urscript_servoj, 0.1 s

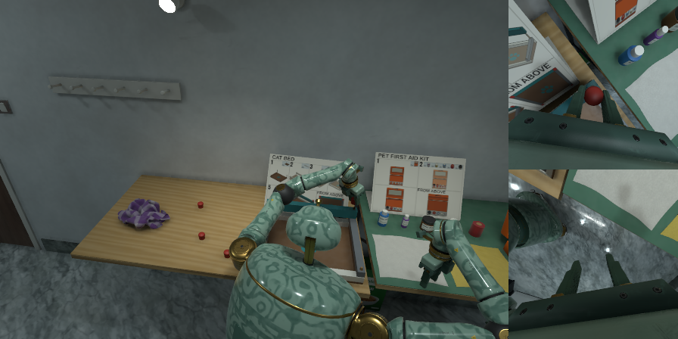R joints 158 66 -100 115 -116 143 -73, 454 -320 977, 0 -1 -100, 94 -35 0, 46. L joints 130 12 -80 57 -128 108 -9, 737 68 970, 37 -14 -92, -35 -94 0, 29. Torso joints 94. Base. Camera -481 -319 1834, 67 54 -51, 63 -78 0
servoj([2.7575, 1.1471, -1.7460, 1.9996, -2.0226, 2.4959, -1.2776]) # right
rq_move(148) # right
servoj([2.2623, 0.2083, -1.3969, 1.0025, -2.2380, 1.8831, -0.1504]) # left
rq_move(187) # left
set_torso([0.094])
set_base([0.000, 0.000, 0.0000])

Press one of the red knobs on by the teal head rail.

servoj([2.7585, 1.1475, -1.7459, 2.0002, -2.0225, 2.4966, -1.2779]) # right
servoj([2.2368, 0.1874, -1.3978, 0.9725, -2.2444, 1.8494, -0.1461]) # left
rq_move(255) # left
set_base([0.000, 0.000, 0.0001])
